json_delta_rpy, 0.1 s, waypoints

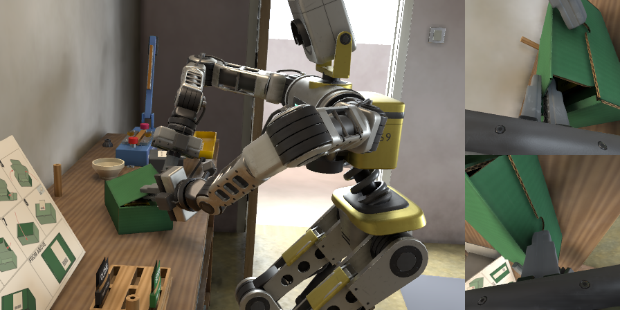R 429 1 796, 27 37 -89, -94 -9 -33, 0. L 475 78 795, 62 -75 -22, -35 -2 -94, 5. Base. Camera 503 1254 1203, -18 -95 -26, -98 17 5

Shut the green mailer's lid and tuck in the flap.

{"right": {"position": {"x": -3.4, "y": -1.9, "z": 34.7}, "rotation": {"roll": 0.2, "pitch": -0.3, "yaw": 0.0}}, "left": {"position": {"x": -3.3, "y": -2.6, "z": -3.0}, "rotation": {"roll": 0.1, "pitch": -0.4, "yaw": -1.0}, "grip": 0.00}}
